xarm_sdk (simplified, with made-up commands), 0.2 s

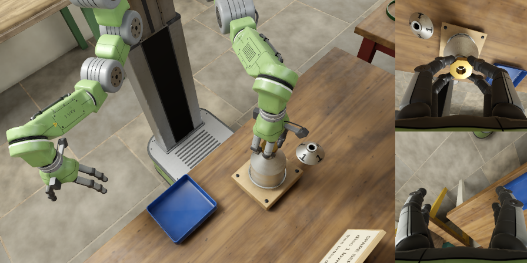R 299 -555 158, 0 0 -100, 59 81 0, 126, tips 18 -74 147, 18 74 147, -18 74 147, -18 -74 147. L 606 -96 191, 0 0 -100, 21 -98 0, 21, tips 19 18 146, 18 -19 146, -18 -19 146, -18 18 146. Base. Camera 889 -472 943, -50 29 -81, 66 74 -14
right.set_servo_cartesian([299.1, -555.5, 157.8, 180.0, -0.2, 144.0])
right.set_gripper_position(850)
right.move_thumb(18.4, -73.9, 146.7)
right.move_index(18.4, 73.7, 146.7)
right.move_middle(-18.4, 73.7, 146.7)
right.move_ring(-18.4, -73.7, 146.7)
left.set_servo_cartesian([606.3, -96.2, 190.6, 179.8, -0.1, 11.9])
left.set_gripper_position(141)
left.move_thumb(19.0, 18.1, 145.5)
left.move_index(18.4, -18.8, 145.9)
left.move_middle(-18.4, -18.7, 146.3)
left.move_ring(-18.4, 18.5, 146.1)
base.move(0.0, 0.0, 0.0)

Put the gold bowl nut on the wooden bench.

right.set_servo_cartesian([299.0, -555.6, 157.7, 180.0, -0.2, 144.0])
right.move_index(18.4, 73.6, 146.7)
right.move_middle(-18.4, 73.6, 146.7)
right.move_ring(-18.4, -73.6, 146.7)
left.set_servo_cartesian([607.2, -96.1, 191.7, 179.9, -0.1, 39.9])
left.set_gripper_position(40)
left.move_thumb(18.3, -3.3, 135.5)
left.move_index(18.4, 13.6, 129.7)
left.move_middle(-18.4, 14.6, 129.0)
left.move_ring(-18.4, -13.6, 129.7)
